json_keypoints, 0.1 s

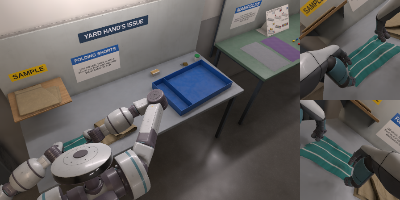R 575 -114 895, 2 1 -100, 100 8 2, 51, tips 22 22 153, 30 94 155, 5 94 154. L 580 88 895, 1 -1 -100, -99 10 -1, 51, tips 21 -22 153, 30 -93 155, 6 -93 154. Base. Camera -400 28 2328, 57 -38 -73, -53 -85 2
{"right": {"points": [573.0, -114.7, 1014.7, 539.6, -116.8, 894.1, 610.1, -111.0, 895.3], "thumb": [21.7, 22.4, 153.0], "index": [29.8, 93.5, 154.6], "middle": [5.5, 93.6, 154.4]}, "left": {"points": [579.1, 89.2, 1014.9, 545.2, 91.4, 894.5, 615.5, 84.2, 895.3], "thumb": [21.1, -22.2, 153.2], "index": [29.8, -93.2, 154.5], "middle": [5.6, -93.2, 154.4]}, "base": [0.0, 0.0, 0.000]}

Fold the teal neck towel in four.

{"right": {"points": [569.0, -115.0, 999.6, 542.1, -117.3, 878.4, 605.8, -111.3, 881.0], "thumb": [21.6, 26.1, 153.0], "index": [29.9, 91.5, 154.6], "middle": [5.4, 93.3, 154.4]}, "left": {"points": [571.1, 86.5, 999.3, 543.5, 88.4, 878.2, 607.4, 83.6, 880.5], "thumb": [21.6, -25.8, 153.2], "index": [29.8, -91.7, 154.5], "middle": [5.5, -92.2, 154.4]}, "base": [0.0, 0.1, 0.000]}
